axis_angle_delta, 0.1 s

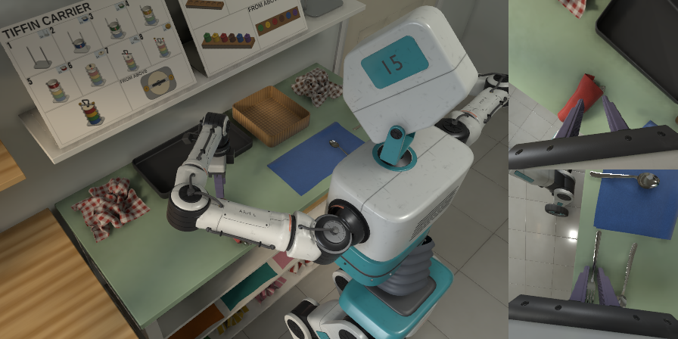R 352 -487 799, 0 0 -100, 100 -1 0, 20. L 475 212 893, 0 0 -100, 73 -69 0, 44. Base. Camera -249 724 1942, 50 -45 -74, -66 -75 0

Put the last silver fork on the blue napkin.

right position: 0.0 0.0 0.0; rotation: 0.00 0.01 1.00 0.5; gripper: 1.3
base: 0.0 0.0 0.0
